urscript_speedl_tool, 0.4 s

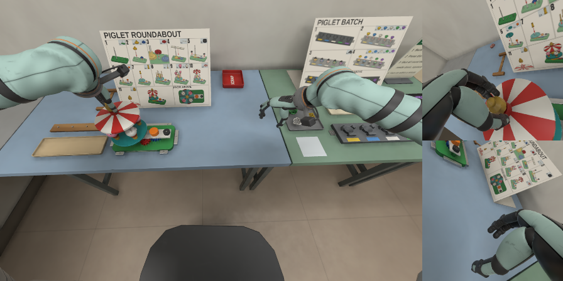R 203 396 340, 0 100 -1, -70 0 71, 51, tips 13 8 105, 20 71 105, 5 71 106. L -309 327 339, 4 100 4, 76 0 -66, 31, tips 12 -17 105, 20 -61 106, 5 -61 105. Base. Head 1 46. Camera 517, 0 84 54, 100 0 0

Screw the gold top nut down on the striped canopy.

speedl(in_tool([0.000, -0.001, 0.000, 0.00, 0.00, 0.00]), a=5) # right
rq_move(95) # right
set_thumb([0.000, 0.000, 0.000]) # right
set_index([0.000, 0.000, 0.000]) # right
set_middle([0.000, 0.000, 0.000]) # right
speedl(in_tool([-0.002, -0.001, -0.002, 0.01, -0.01, -0.06]), a=5) # left
rq_move(162) # left
set_thumb([0.000, -0.005, 0.000]) # left
set_index([0.000, 0.005, 0.000]) # left
set_middle([0.000, 0.005, 0.000]) # left
set_base([0.000, 0.000, 0.000])
set_head([0.00, 0.00])
